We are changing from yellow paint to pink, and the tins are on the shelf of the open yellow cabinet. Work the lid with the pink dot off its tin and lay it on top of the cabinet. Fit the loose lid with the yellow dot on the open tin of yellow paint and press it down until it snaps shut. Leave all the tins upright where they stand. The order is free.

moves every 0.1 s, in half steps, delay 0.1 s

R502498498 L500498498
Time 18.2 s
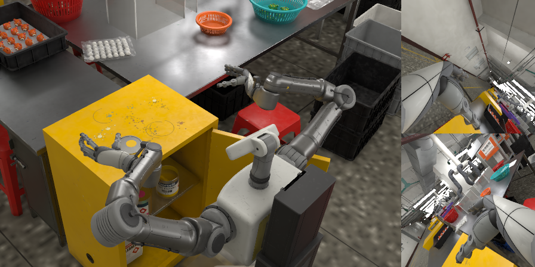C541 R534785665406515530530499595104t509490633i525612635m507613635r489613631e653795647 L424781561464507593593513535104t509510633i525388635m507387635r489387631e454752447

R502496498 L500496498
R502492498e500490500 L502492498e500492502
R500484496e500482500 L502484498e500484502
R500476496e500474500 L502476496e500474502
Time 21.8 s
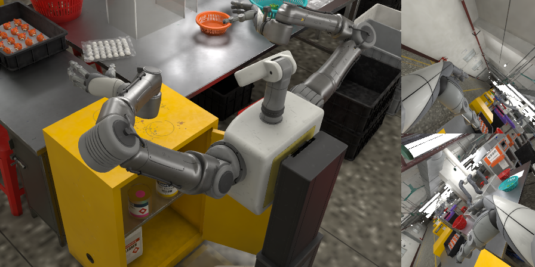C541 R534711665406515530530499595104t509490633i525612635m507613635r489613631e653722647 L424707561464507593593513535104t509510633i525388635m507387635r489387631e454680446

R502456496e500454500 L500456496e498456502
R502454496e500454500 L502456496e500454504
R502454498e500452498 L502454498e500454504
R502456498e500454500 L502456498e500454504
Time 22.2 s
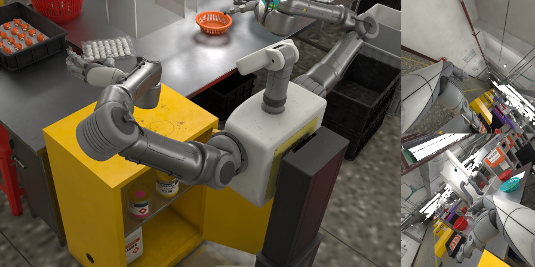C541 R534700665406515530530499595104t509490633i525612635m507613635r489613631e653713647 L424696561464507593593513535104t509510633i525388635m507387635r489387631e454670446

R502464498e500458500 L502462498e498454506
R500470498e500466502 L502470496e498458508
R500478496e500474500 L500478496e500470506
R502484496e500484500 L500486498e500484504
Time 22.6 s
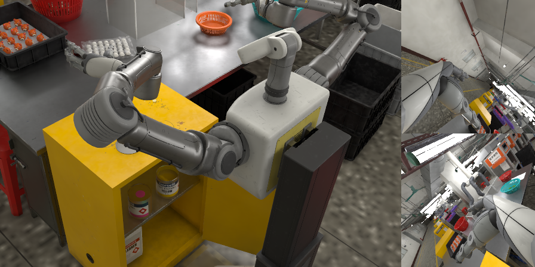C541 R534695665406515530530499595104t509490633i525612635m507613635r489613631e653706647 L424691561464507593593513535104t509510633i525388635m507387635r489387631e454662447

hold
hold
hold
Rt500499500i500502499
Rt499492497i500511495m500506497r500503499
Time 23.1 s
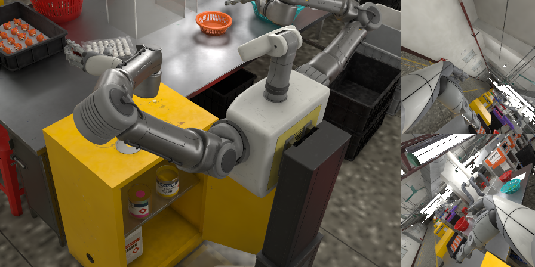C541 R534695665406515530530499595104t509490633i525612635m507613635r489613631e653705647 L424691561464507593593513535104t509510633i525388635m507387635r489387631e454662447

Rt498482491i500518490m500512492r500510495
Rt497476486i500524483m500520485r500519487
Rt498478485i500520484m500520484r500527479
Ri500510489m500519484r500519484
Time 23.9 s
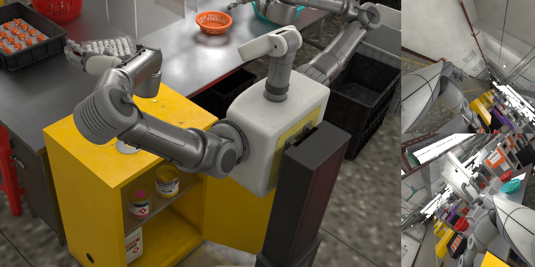C541 R534695665406515530530499595104t506461616i525642612m507643612r488642610e653705647 L424691561464507593593513535104t509510633i525388635m507387635r489387631e454662447

R500502496
R494516492492494502500t500499499
R482538486478486504500
R471566473462476507500
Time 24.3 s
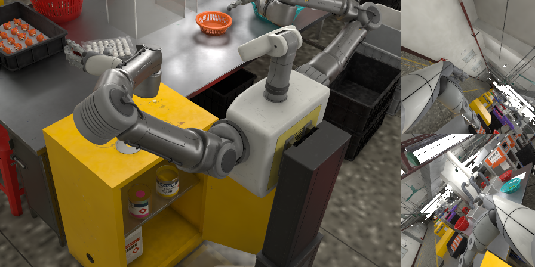C541 R532699663404516525526506596104t506461615i525642612m507643612r488643608e653708648 L424691561464507593593513535104t509510633i525388635m507387635r489387631e454662447

R459590455444468511500
R451602433426460518500e494584518
R448600409409454526500e492600514
R448584387393452536500e488616510 L502498496
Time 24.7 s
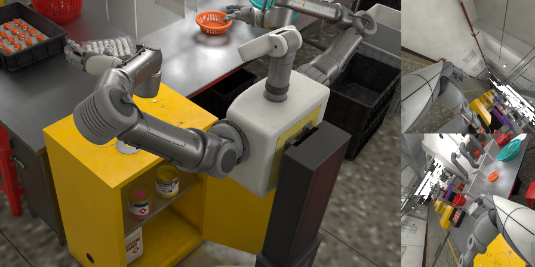C541 R522718649401507492497555584104t506461615i525642612m507643612r488643608e651724651 L424691562464507593593513535104t509510633i525388635m507387635r489387631e454661447

R453554379375452543500e480632504
R458520387359456549500e472644495
R468488415347464553500e466650483
R473470457337474553500e459652473
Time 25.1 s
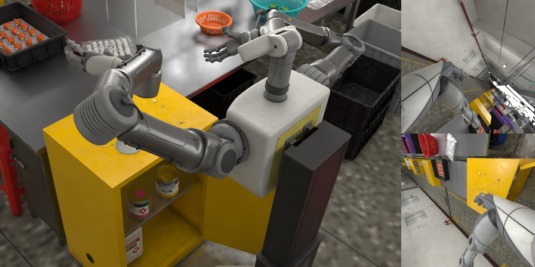C541 R514723628410463478460591512104t506461615i525642612m507643612r488643608e646751651 L424691561464507593593513535104t509510633i525388635m507387635r489387631e454662447

R476476507327484550500e449658457
R471506551323492542500e441660443
R462554577323498530500e435654431
R450606581328504518500e432640421
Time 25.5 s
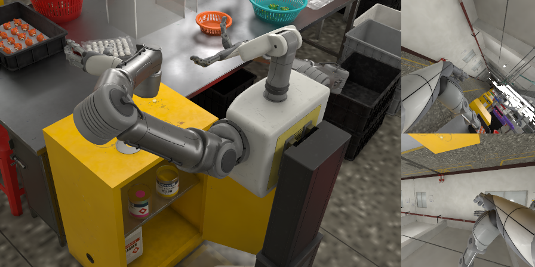C541 R509721635427443539440525424104t506461615i525642612m507643612r488643608e635781641 L424691561464507593593513535104t509510633i525388635m507387635r489387631e454662447

R439652559336506505500e432622415
R432686523350506493500e434602415
R432698481364504483500e440584419
R439690443382502478500e446566427
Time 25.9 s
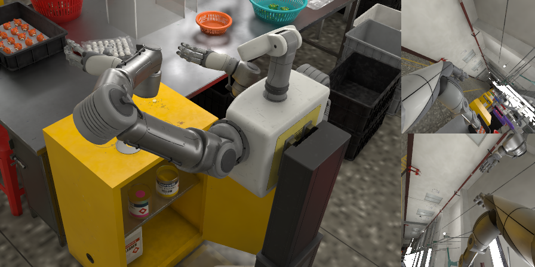C541 R496756647431511571437442448104t506461615i525642612m507643612r488643608e622803623 L424691561464507593593513535104t509510633i525388635m507387635r489387631e454662447

R450668417401498474500e451552435
R462636409421496474500e457538447
R474598417440494477500e467524463
R483564438460494483500
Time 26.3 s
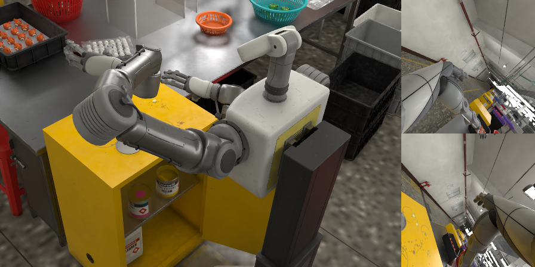C541 R485790629437563545426433491104t506461615i525642612m507643612r488643608e613813610 L424691561464507593593513535104t509510633i525388635m507387635r489387631e454662447

R493532466480496492500
R500510488
hold
hold
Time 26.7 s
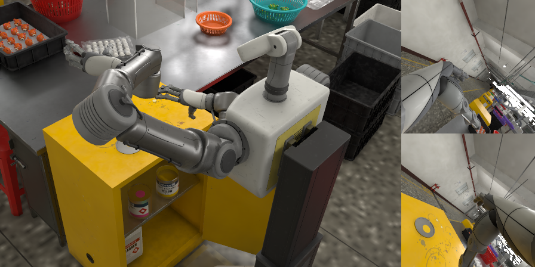C541 R484797622440572535423437497104t506461615i525642612m507643612r488643608e612813609 L424691561464507593593513535104t509510633i525388635m507387635r489387631e454662447

hold
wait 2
R504496500
hold
hold
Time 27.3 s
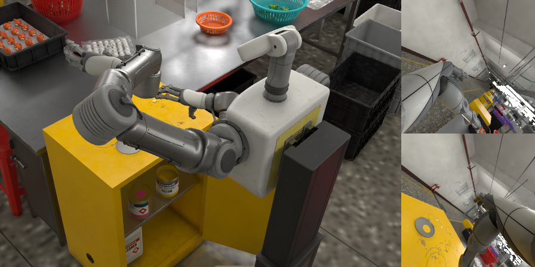C541 R484797623440572535423437497104t506461615i525642612m507643612r488643608e612813609 L424691561464507593593513535104t509510633i525388635m507387635r489387631e454662447

hold
R488510506494500492500t500501500i500497503m500497503r500497503
R470522511490502486500t500504502i500494506m500494506r500494506
R450532519486502478500t501508506i500491509m500491509r500491509
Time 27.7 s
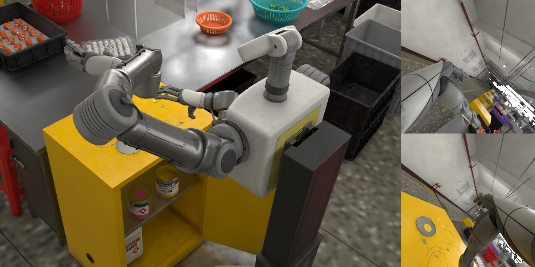C541 R480800624445578532418442501104t506464617i525639616m507639616r489639612e608813612 L424691561464507593593513535104t509510633i525388635m507387635r489387631e454662447

R437540525485502474500t501509509i500489510m500489510r500489510
R431544527483502470500t501512509i500489509m500488509r500489509
R433544525481502470500t501511507i500488509m500488509r500489508
R433544525481502472500t501511505i500489508m500489508r500489508
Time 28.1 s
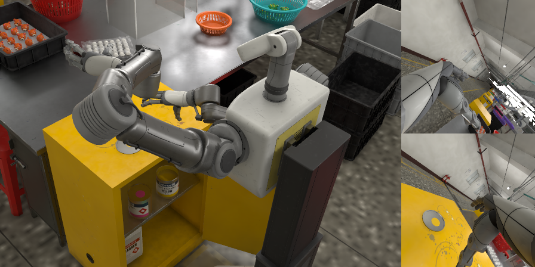C541 R466811629464591521408462508104t507477627i525625627m507625628r489626624e590809622 L424691561464507593593513535104t509510633i525388635m507387635r489387631e454662447

R433544527483502472500i500488507m500489507r500489507
R431546527483502470500i500488506m500489506r500488506
R431546529483502470500i500489505m500488504r500488504
R433544527483502472500t500502501i500489503m500489502r500489502
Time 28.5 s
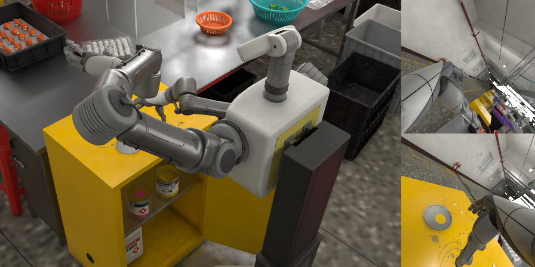C541 R452822634486599509402485513104t508483629i525611635m506611635r489611631e571801628 L424691561464507593593513535104t509510633i525388635m507387635r489387631e454662447

R437542527483502474500t501505502i500490501m500489500r500490501
R450532519486502480500t501507504i500491500m500489500r500491500
R466522513490502486500t501509503i500492499m500495500r500495500
R486512508t501509502i500496500m500495500r500495500
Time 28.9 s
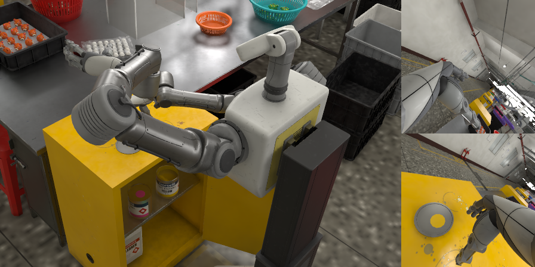C541 R443828638500600501401500515094t509489633i525600636m506600635r489601631e555793630 L423691561464507593593513535104t509510633i525388635m507387635r489387631e454662447

Rt502511501i500496500m500497500r500496500
R504498500t502510500
Rt501505500i500499500m500499500
R502498500500500500500t500510501i500494500m500496500
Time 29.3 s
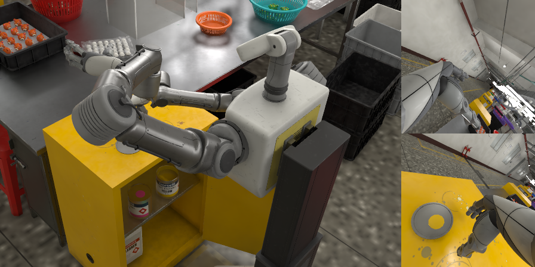C541 R443828638500600500401500515079t511502634i525596635m506597635r489598631e554793630 L424691561464507593593513535104t509510633i525388635m507387635r489387631e454662446

R500502498t500502500i501500500m500499500
R496516490t500504500i500499500m500499500
R494534480500502500500t500500499i500503500m500502500
R494542478m500501500
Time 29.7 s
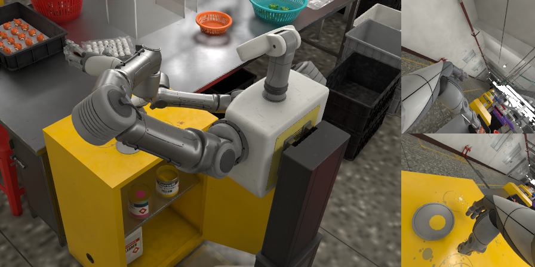C541 R441832636500600500401500515073t511506634i525595636m506596635r489598631e553794628 L424691561464507593593513535104t509510633i525388635m507387635r489387631e454662446

R496542482
R498534490
R500526496
R502520498
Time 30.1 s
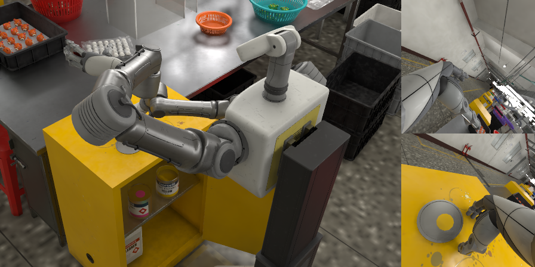C541 R440840633500600500401500516074t511506633i525596636m506596635r489598631e553796624 L424691561464507593593513535104t509510633i525388635m507387635r489387631e454662447

R504520498
hold
Rt500500501m501502501
Rt500499501
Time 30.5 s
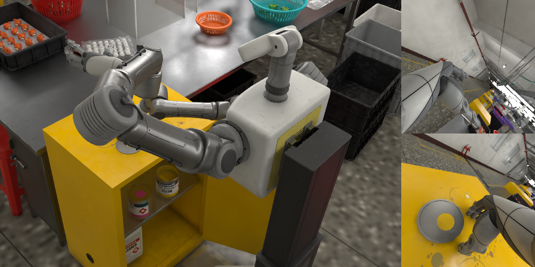C541 R440840633499600501401499516074t511506633i525596635m506595635r489598631e553796624 L424691561464507593593513535104t509510633i525388635m507387635r489387631e454662447

hold
Ri500501500
R504514490m501503501
R502508480i500502500
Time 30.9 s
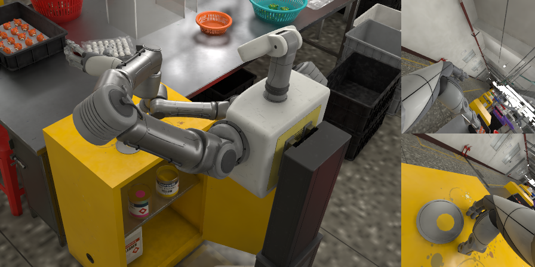C541 R440840633500600501401500516074t511505634i524596635m506596635r489598631e552796624 L424691561464507593593513535104t509510633i525388635m507387635r489387631e454662447

R499504472i501502500m501503501e498502498
R499500468e496496504
R497500460m500501501e494492504
R495500448t500505500i500497500m500498500e490498492
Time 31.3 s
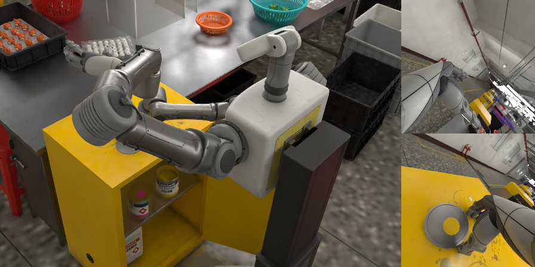C541 R439840627500600500401500516077t511505634i525598635m506598635r489598631e552796624 L424691561464507593593513535104t509510633i525388635m507387635r489387631e454662446

R493502436t500510500i499494500m500496500e486506478
R493502430t500511500i499493500m500496500e483510470
R492500428t500505500i500497500m500498500r500494500e483510466
R492502426t500506500i500495500m500496500r500491500e481510464
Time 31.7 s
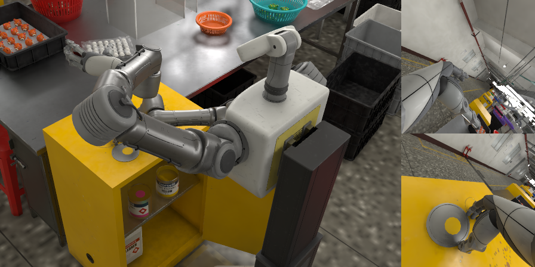C541 R437840614500600500401500516068t512510634i524595635m506594635r489596631e549798618 L424691561464507593593513535104t509510633i525388635m507387635r489387631e454662446

R492502426t499502500i500498500m500501500r500501500e481508462
R492502428t499500500i500499500r500500501e481508462
R492502428t499499500r500506500e481508460
R492502426t500501500i500496500m500498500r500493500e479506460
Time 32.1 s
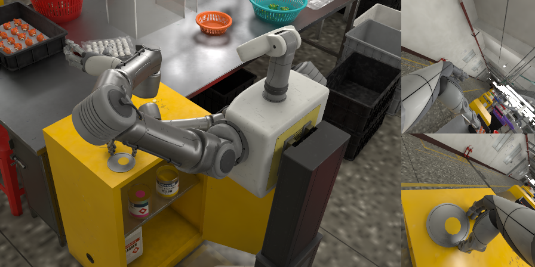C541 R434840599500600500401500516069t512509634i525595635m506594635r489594632e546800611 L424691561464507593593513535104t509510633i525388635m507387635r489387631e454662447

R492502428i500497500e481504460
R493502432t500501500e481504462
R495502444e483500470
R497500458e486494488
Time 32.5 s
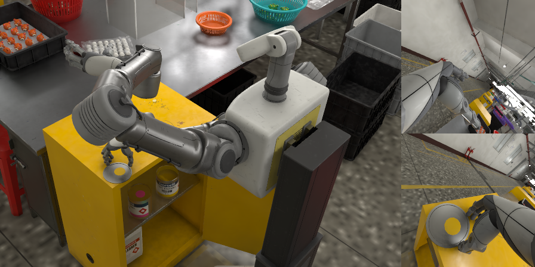C541 R432840584500600500401500516068t512508634i524594635m506592635r489588632e542801603 L424691561464507593593513535104t509510633i525388635m507387635r489387631e454662447

R498502478t500501500e490492500
R502502492e494496502
Re498500502
hold
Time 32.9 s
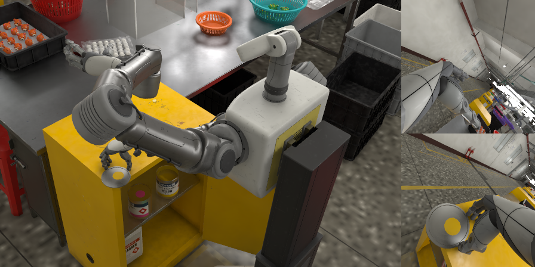C541 R432840582500600500401500516068t512508634i524594635m506591635r489588632e541800603 L424691561464507593593513535104t509510633i525388635m507387635r489387631e454662447

R504500498
R500500488e494494500
R498502478e488490500
R497502474e486488500
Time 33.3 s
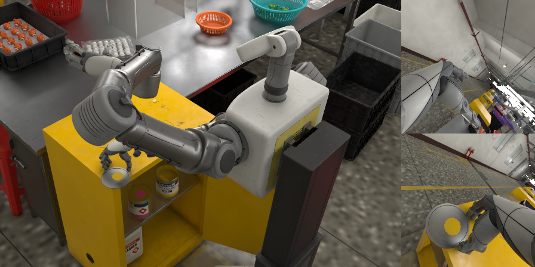C541 R431840580500600500401500516069t512508634i524593635m506591635r489588632e540799603 L424691561464507593593513535104t509510633i525388635m507387635r489387631e454662447

R497500474e486490500
R497500474e484490500
R499498476t500501500i500499500m501501500e486490502
R502486488t499494500i501507500m501509500r500509500e490488510
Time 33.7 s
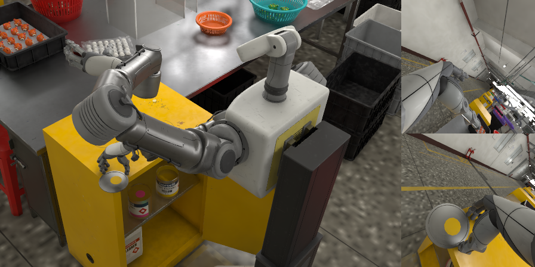C541 R430840575500600500401500516069t512508634i524593635m506591635r489588632e537798604 L424691561464507593593513535104t509510633i525388635m507387635r489387631e454662447

R504474500498496500500t497481497i501520497m501522497r500525497
R504476496498492500500t496473493i500528493m500529494r500530495
R504486484498486500500i500523493m500523494r500523495
R505492474498484502500t498487495r500515495
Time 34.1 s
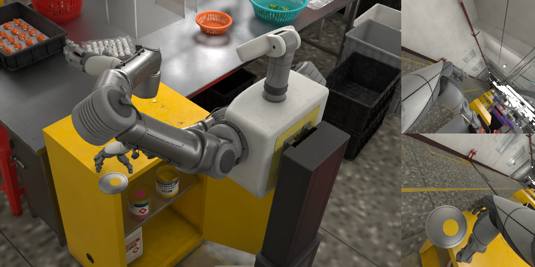C541 R430836573500600499401500510104t508484629i525619630m507619630r489617628e537796606 L424691561464507593593513535104t509510633i525388635m507387635r489387631e454662447

R503496472498484500500
R503498472498484500500
R503496472498484500500
R505496472498484500500
